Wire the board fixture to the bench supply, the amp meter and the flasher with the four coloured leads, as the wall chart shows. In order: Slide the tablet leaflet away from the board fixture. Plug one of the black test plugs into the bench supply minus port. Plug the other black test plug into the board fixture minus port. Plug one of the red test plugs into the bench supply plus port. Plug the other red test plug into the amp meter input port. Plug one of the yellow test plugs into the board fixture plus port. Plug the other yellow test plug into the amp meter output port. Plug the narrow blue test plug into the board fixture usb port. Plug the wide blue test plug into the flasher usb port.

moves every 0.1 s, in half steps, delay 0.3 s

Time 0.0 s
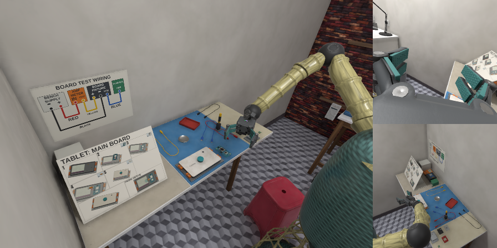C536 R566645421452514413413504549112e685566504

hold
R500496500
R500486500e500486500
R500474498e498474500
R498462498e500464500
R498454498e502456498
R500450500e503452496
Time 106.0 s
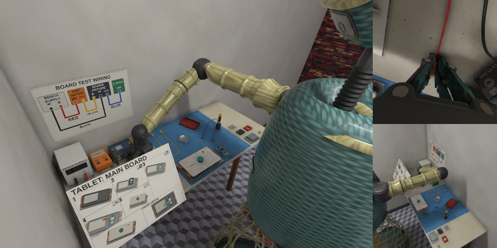C536 R453709436506600506422501563011e524594507

R487460495500510510500
R475452493500518520500
R463448491500526531500
R451448488496534540500e520490514
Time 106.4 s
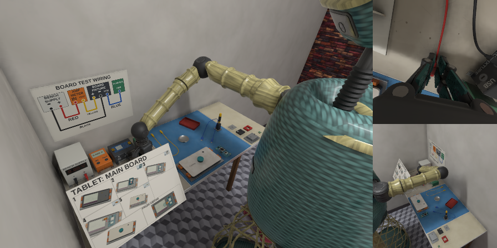C536 R452704436503600505424499564011e525592508

R446450485493538545500e520502514
R444454485490540549500e516510511
R440456484488540549500
R440462482485538546500
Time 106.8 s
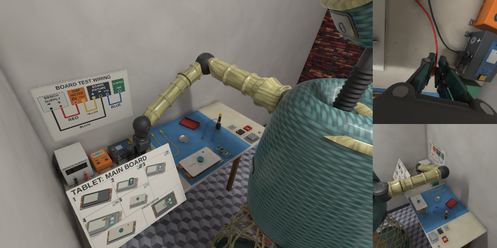C536 R444694434484598506438485577011e528588511

R438466481483540544500
R438470483487540542500
R438474483493540544500e474552478
R440480486501540547500
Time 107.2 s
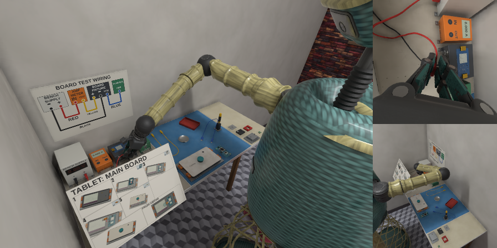C536 R430683430450586508476478594011e531591512

R442486486506540552500
R442488486505538554500
R444492485505534556500
R446496485505530558500
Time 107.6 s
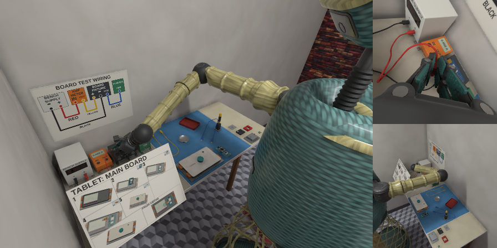C536 R416678427429566523512479597011e525601508

R447502487505526558500
R450510494504520550500
R453518499504514540500
R460524504503508525500
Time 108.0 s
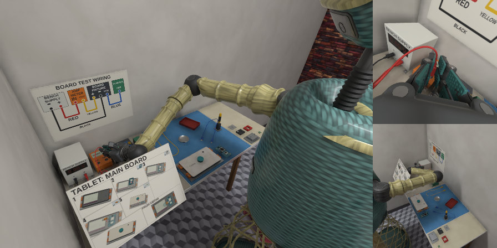C536 R404676424416533543542489590011e514614496

R470530508501504515500
R482530509501502506500
R491526506
R498518502
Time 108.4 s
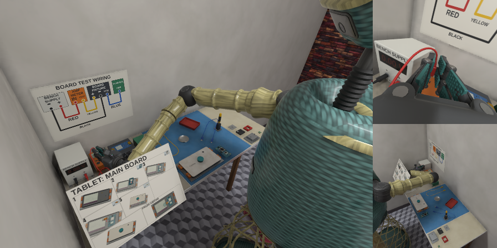C536 R394680424415510552552499585011e508625484

R500512498
hold
R500502500
hold
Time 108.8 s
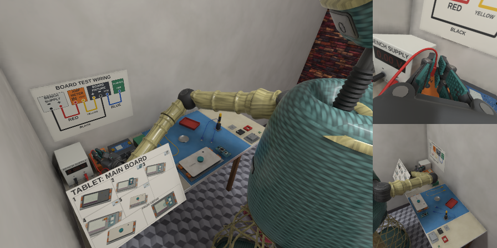C536 R392685425415509552552500585011e507628482

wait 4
R500502500
R500506500
R500510498
R498512498
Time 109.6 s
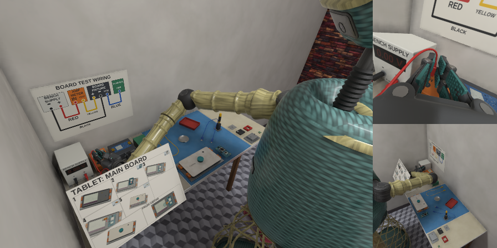C536 R392686426415509552552500585011e507629481

R498510500
R500510500
R500510498
R500510498
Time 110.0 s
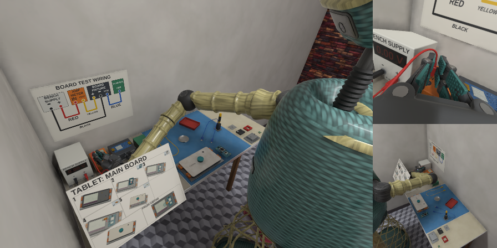C536 R392688425415509552552500585011e507630481

R500510500
R500512500
R500512500
R500510498
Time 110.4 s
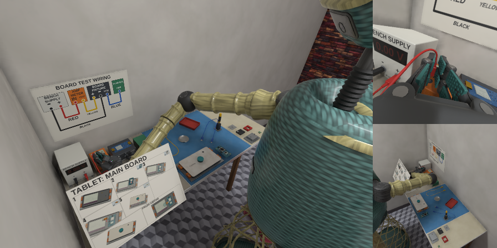C536 R392690425415509552552500585011e507631480

R502512500
R500514500
R500516500
R500514500
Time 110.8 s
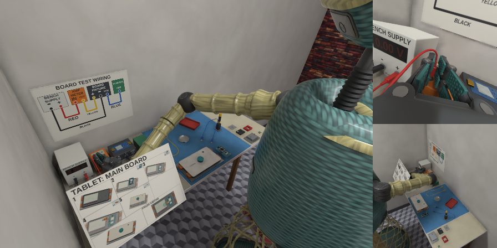C536 R392692425415508552552500585011e506632479

R500518500
R500522500
R500522500
hold
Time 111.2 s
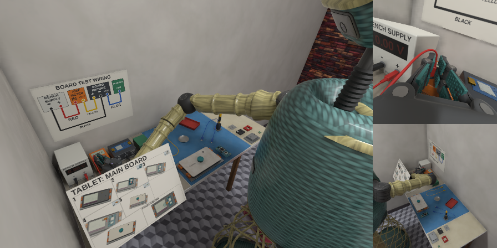C536 R392694425415507552552500585011e506633478

hold
R500506500
R500498500
R500496500
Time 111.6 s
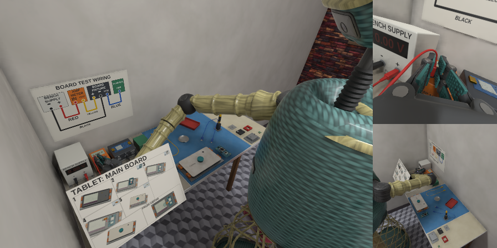C536 R392695425415507552552500585011e506634478

hold
hold
R500496500500500500518
hold
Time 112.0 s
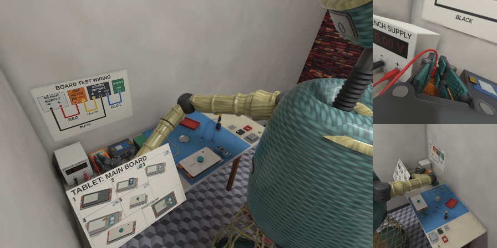C536 R392695425415509552552500585011e506633479

hold
hold
hold
hold
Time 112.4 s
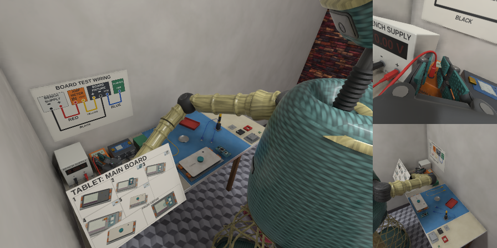C536 R392694426415509552552500585029e507633479

R505500497498500498500
R509498494497500495500
R516496489493500486500
R526494483487500475500
R533486480478502465500
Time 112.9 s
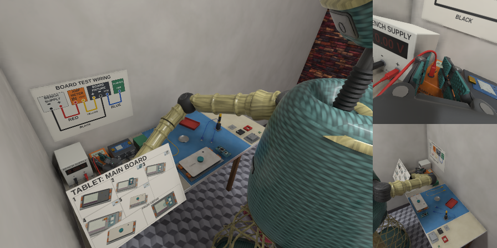C536 R392694425415510552552500585029e507633479

R537476477472502456500
R539462479470498449500e517458538
R538446485470496447500e518452540
R535442497477488451500
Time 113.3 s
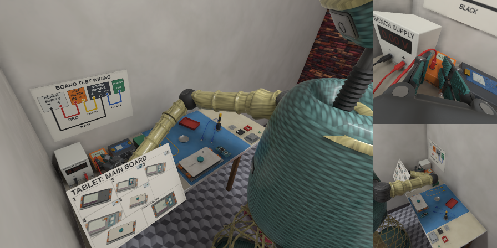C536 R397693422419529550553500585029e508629483

R534446515485474454500
R534458535493462462500
R536470554502450470500
R539482567511442476500
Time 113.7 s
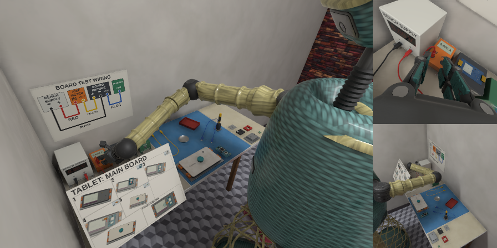C536 R407681419437569535546497589029e512619492

R539486571520440484500e576454568
R539492571527440487500e574462560
R539494571533442488500e564462548
R539498571537446489500
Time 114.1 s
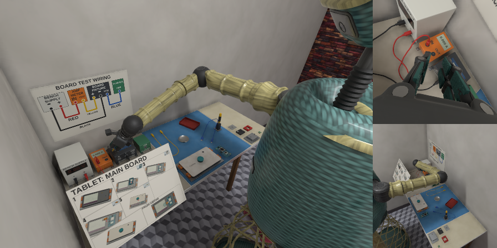C536 R415675432443581516508486599029e525606507

R537502569539448489500
R536504566541448490500
R538508567543448488500
R538514567544448486500e544478523
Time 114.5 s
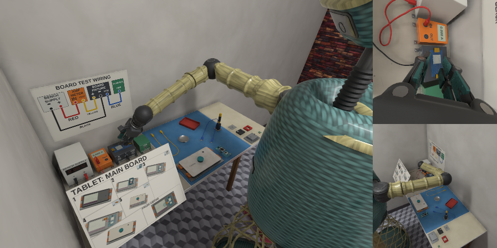C536 R423675447444582513465462586029e539597518

R538518567542450486500
R538520567540450484500
R538524567540448482500
R536526564537448479500
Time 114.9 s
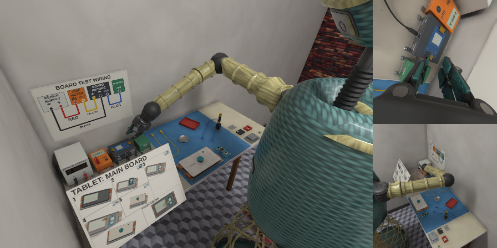C536 R432677462445582517433445549029e550591524

R536530562532450474500e527482509
R535532560527450469500e519484506
R533532558520450461500e510480502
R534532556513452458500
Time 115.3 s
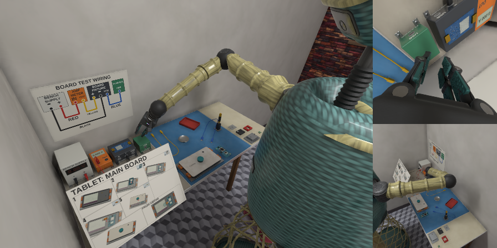C536 R440683477450584520414448502029e558586527

R532532551505452456500
R528532544500456457500
R525534540498462461500
R520536531494470468500
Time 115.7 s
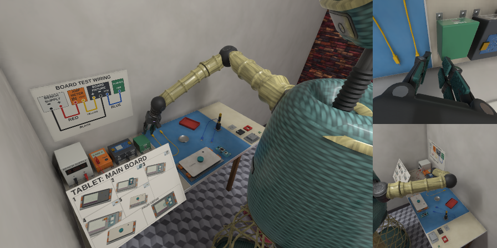C536 R447690489465592517410472467029e561582528

R513536519496480479500
R506530509498488487500
R504520503
R500510498
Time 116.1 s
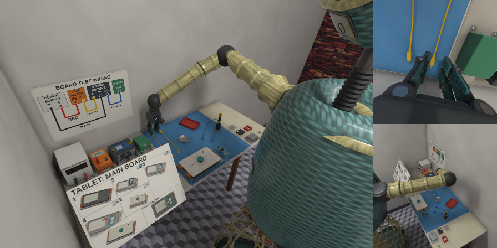C536 R453698498491599507420497440029e558581527

R500504498
hold
hold
hold
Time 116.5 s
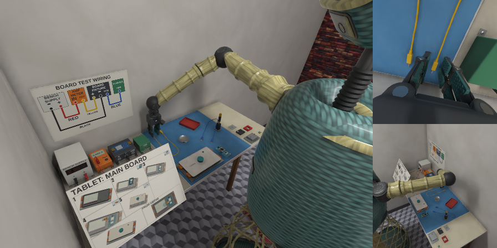C536 R453703499494600507422500437029e555583526

hold
hold
hold
R500498498
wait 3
R496502497
R495506497
R495508497
R496510497
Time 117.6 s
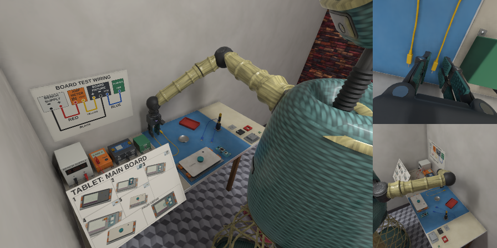C536 R453703499494600507422500437029e555583526

R498510498
R498510498e498510500
R500508498e502512502
R500510498e498506500
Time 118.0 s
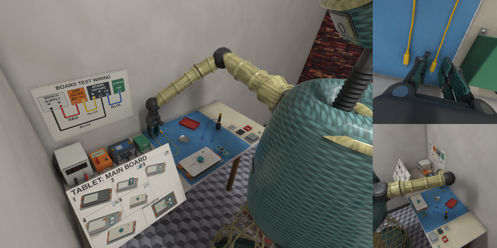C536 R452705499494600507422500437029e553583525

R500512498e498506500
R500510498e500508500
R500508500e500502500
R502512498e495504497
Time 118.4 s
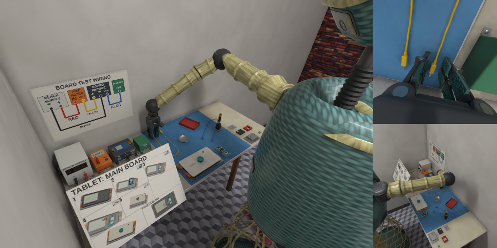C536 R452708498494600507422500437029e552585525

R500500500e502496500
Re505504503
hold
hold
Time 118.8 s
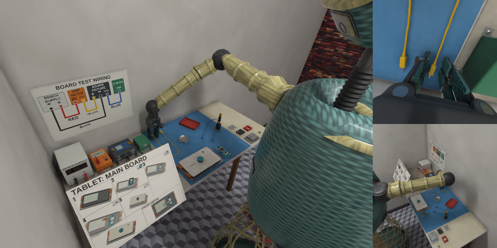C536 R452708498494600507422500437029e551586524

hold
hold
R500500500500500500471
hold
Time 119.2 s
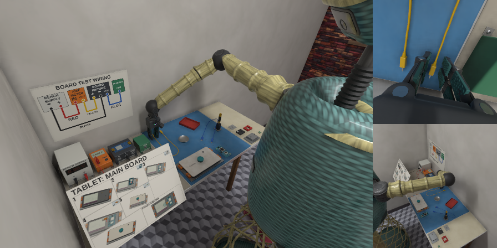C536 R452708499494600507422500437029e552586525

hold
R500498498
hold
hold
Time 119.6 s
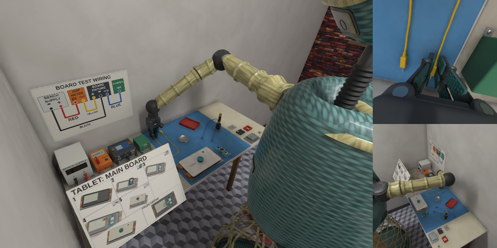C536 R452709499495600507422500437011e552586525

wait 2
R500492498
R501482496
R502468488503500507500
R506454479507498516500
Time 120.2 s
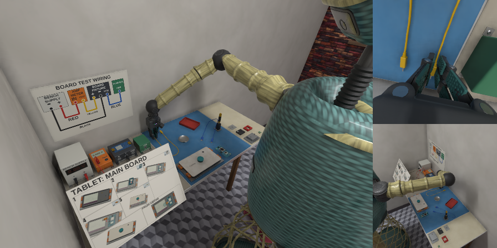C536 R452708499494600507422500437011e552586525

R512444462513498527500
R518440442517500536500
R521438425516498542500e555494519
R521440415514498542500e549506518
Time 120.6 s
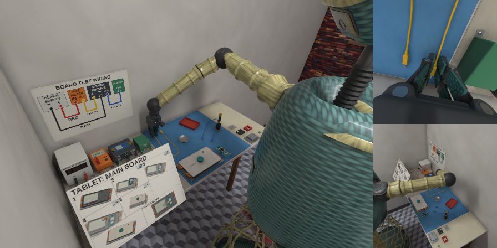C536 R453702496488599509422497437011e556583526

R518446412509498535500
R508458408503496525500
R490478406497496514500
R474496407494496507500e439506479
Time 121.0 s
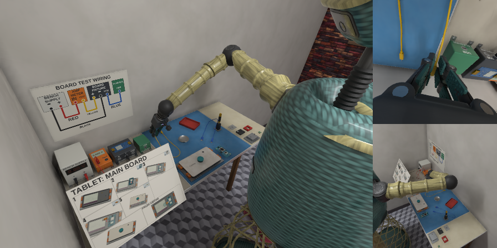C536 R456690484464591519425484435011e567581530

R457514410491496504500
R448528412489496502500
R444536413491496496500e405514454
R442536415491498486500e397510443
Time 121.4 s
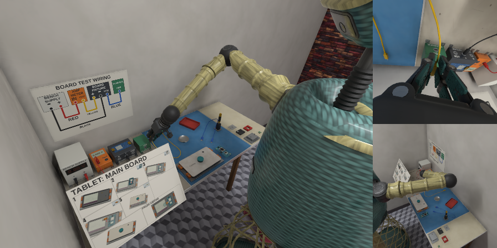C536 R455683461448583519431472433011e560581528

R444538415491498472500e388498428
R445538418491498462500e384494415
R447538428493500454500e393500413
R451536441495502452500e403512413
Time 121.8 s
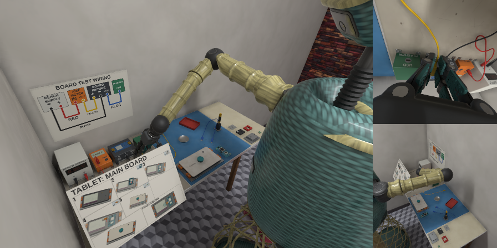C536 R445689444450585513432469434011e538584517

R458530465497500463500
R464524487499500475500
R472516507498500487500
R480508516
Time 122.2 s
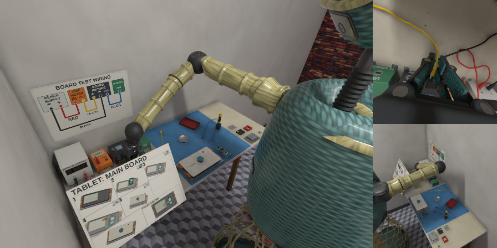C536 R432699426482598507424491435011e515584498

R489504516
R494502509
R497500504
hold
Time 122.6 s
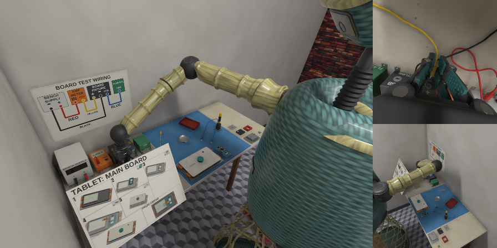C536 R426703426495600506424500435011e508588492

hold
hold
hold
hold
hold
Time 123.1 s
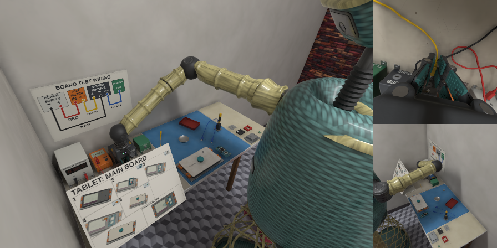C536 R424703427494600506424499435011e508588492

R498498502
R495498505
R493498507
R491498506
R491498506
R493498507
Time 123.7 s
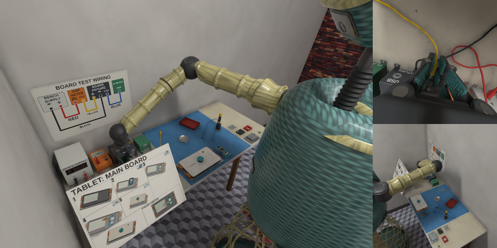C536 R424703428494600506424499435011e508588492

R493498507
R492500509
R492500509
R494500509
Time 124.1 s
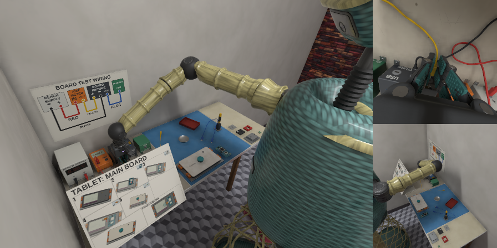C536 R422703430494600506424500435011e508588492

R494498509
R492498509
R490498510
R491498513
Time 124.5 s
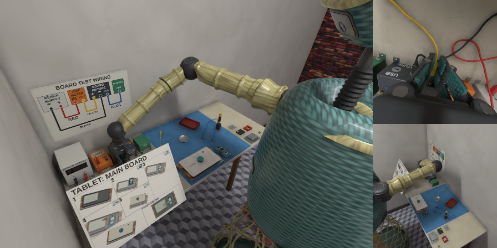C536 R420703431494600506424499435011e508589492

R489500514
R487500516
R486500518
R489500512
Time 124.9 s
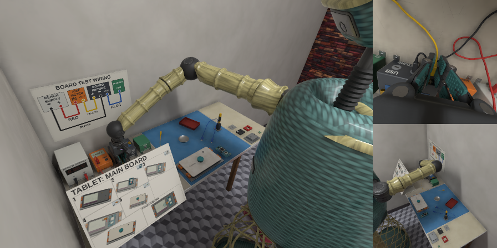C536 R419703433495600505424500435011e508589491

hold
hold
R497500505
R502500498
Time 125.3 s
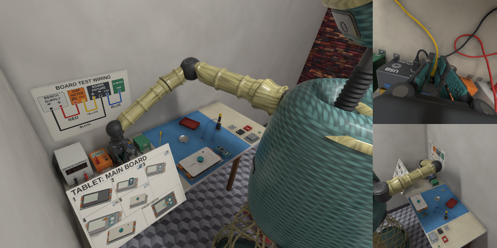C536 R418703433495600505424500435011e508589491

hold
R502498498
hold
hold
